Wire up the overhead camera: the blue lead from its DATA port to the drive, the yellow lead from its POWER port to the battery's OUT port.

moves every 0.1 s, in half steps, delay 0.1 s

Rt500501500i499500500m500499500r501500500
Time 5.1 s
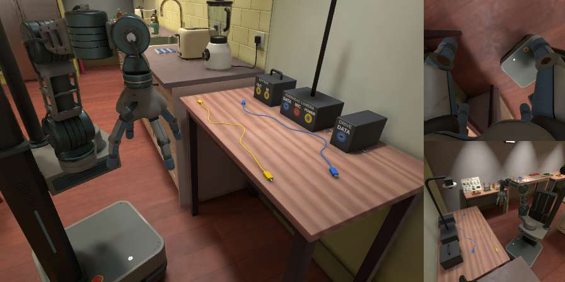C531 R458583384500600500431500573161t500407658i593500658m500593658r407500658e399527414

Rt500508501i498500500m500498500r502500500
Rt500530507i481500506m500481506r519500506
Rt500535506i481500506m500481506r519500506
Rt500535503i481500505m500481505r519500505
Rt500534497i480500503m500480503r514500502
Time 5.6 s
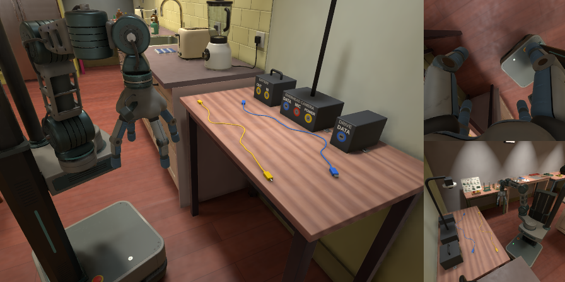C531 R458583384500600500431500573119t500439664i577500663m500577663r423500663e399527414

Rt500530494i480500502m500480502r511500501
Rt500521494i480500501m500480501r509500500
Ri480500500m500480500r508500500
Ri480500499m500480499r507500500
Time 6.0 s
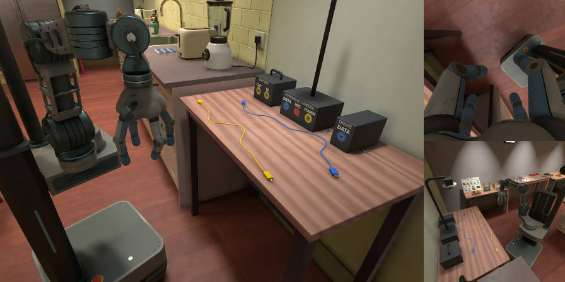C531 R458583384500600500431500573061t500474658i554500665m500554665r436500664e399527414

Ri481500498m500483498r506500499
Ri481500496m500488497r505500499
Ri481500495m500492497r505500498
Ri482500494m500494497r505500498
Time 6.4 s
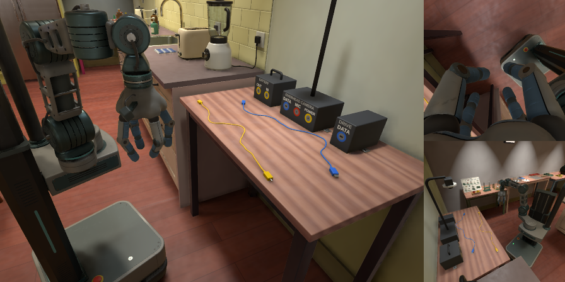C531 R458583384500600500431500573040t500475657i530500663m500534663r444500663e399527414

Ri482500493m500494497r506500498
Ri483500492m500494497r507500498e496500480
Ri483500491m500494497r507500498e496500468
Ri484500490r506500498e496500468
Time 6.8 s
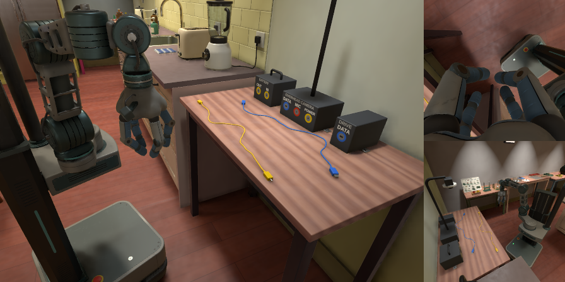C531 R458583385500600500431500573033t500475657i509500654m500527659r451500661e399527410

Ri485500489r506500497
Ri485500488e499500484
Ri486500487
Ri487500487
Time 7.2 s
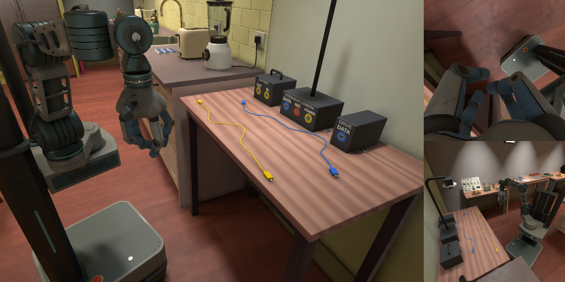C531 R458583384500600500431500573030t500475657i490500641m500524658r458500658e398527407

Ri491500489
Ri494500491
Ri497500493
Ri498500493
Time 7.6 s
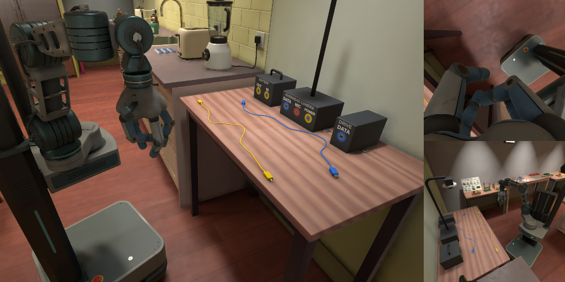C531 R458583384500600500431500573030t500475657i479500628m500524658r459500657e398527407

Ri498500494r507500502
Ri498500494r509500501
Ri499500493r518500494
Ri499500494r518500494
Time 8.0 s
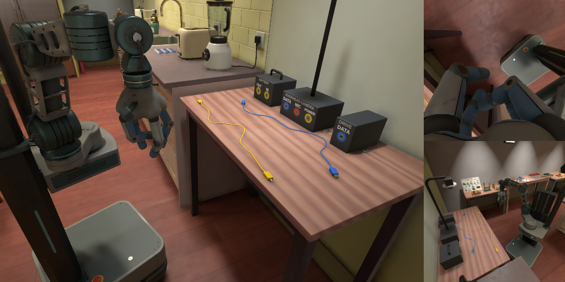C531 R458583384500600500431500573030t500475657i476500620m500524658r465500658e398527407

Ri499500494r517500493
Ri500500494r516500492
Ri500500494r516500491
Ri500500493r515500490
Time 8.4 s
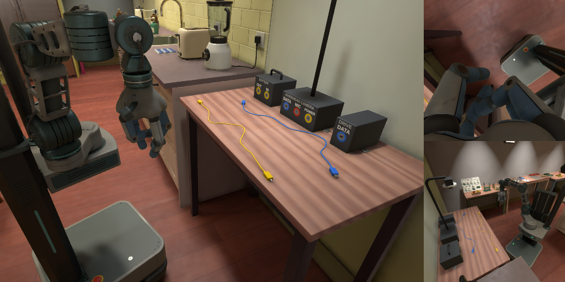C531 R458583384500600500431500573030t500475657i476500612m500524658r486500650e398527407

Ri500500493r515500490
Ri500500493r514500489
Ri501500493r513500488
Ri501500495r512500488
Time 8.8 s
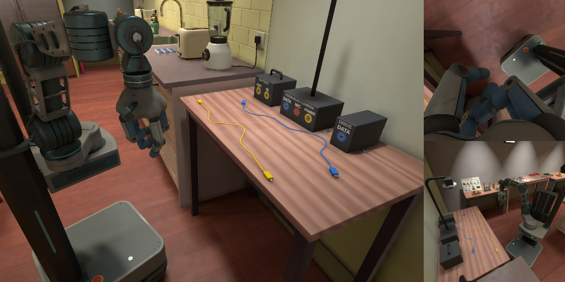C531 R458583384500600500431500573030t500475657i476500602m500524658r502500639e398527407

Rr511500487
Rr511500487 B501500498
Rr510500486 B504500491
Rr509500486 B509500481
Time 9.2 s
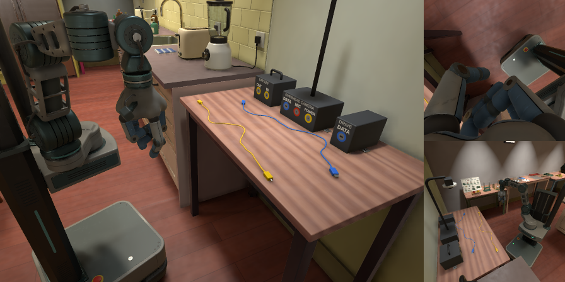C531 R458583384500600500432500573030t500475657i477500596m500524658r514500625e399527407

Rr508500485 B514500469
R500500500r508500486 B519499459
Rr508500485 B524499450
B527499444
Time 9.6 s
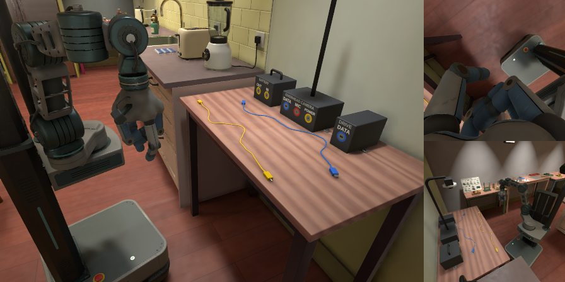C531 R456583379500600500440500580030t500475657i477500595m500524658r516500622e399527408

R500500500 B530498437
B533498430
B535498427
B537497425
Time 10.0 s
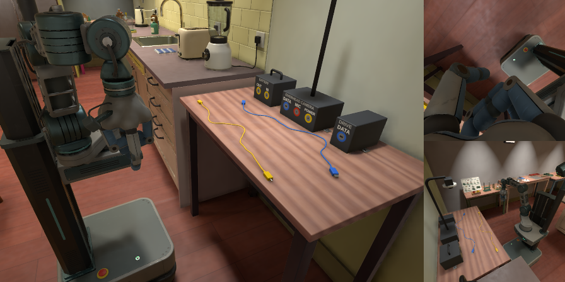C531 R451583371500600500457500590030t500475657i477500595m500524658r516500622e401527411

B538497422
B537497424
B536497426
B535497429
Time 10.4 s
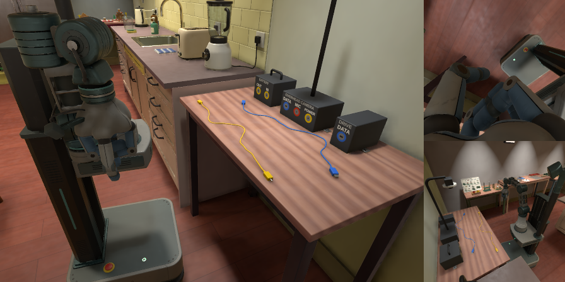C531 R442583362500600500480500598030t500475657i477500594m500524658r516500622e404527413

B533498434
Ri499500504 B529498440
B526498445
B523498453
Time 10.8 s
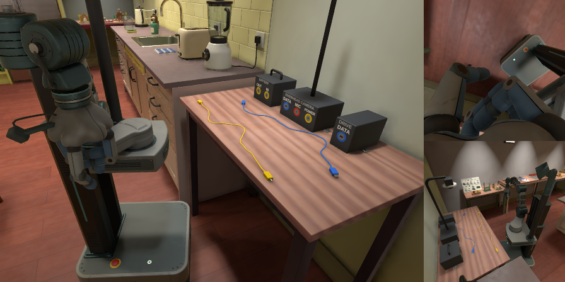C531 R434583357500600500500500600030t500475657i477500594m500524658r516500622e406527414

B518499464
B513499474
R500500500 B508499483
R502500502 B504499492
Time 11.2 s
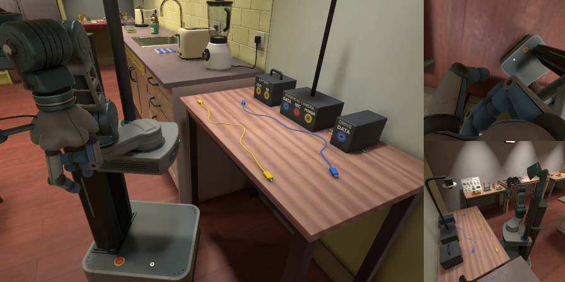C531 R429583354500600500510500599030t500475657i477500594m500524658r516500622e408527414

hold
R500498500
hold
hold
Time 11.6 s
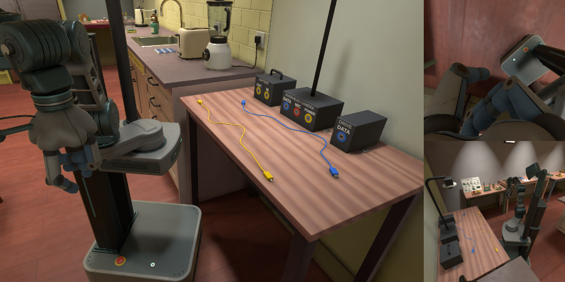C531 R430583354500600500511500599030t500475657i477500594m500524658r516500622e408527414

hold
R500496500 B500500500
R500488500e500488500
R502474500e497474496
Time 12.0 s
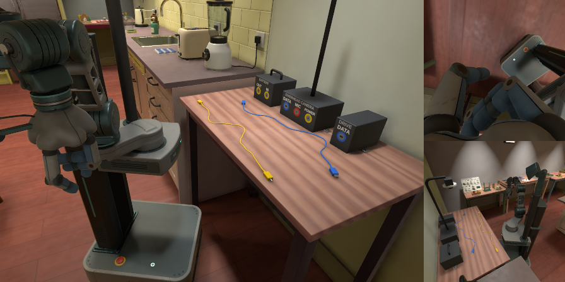C531 R430582354500600500511500599030t500475657i477500594m500524658r516500622e408525415

R498458500e502458502
R500448500e519448513
R502448500e521448514
R502454500e507456505
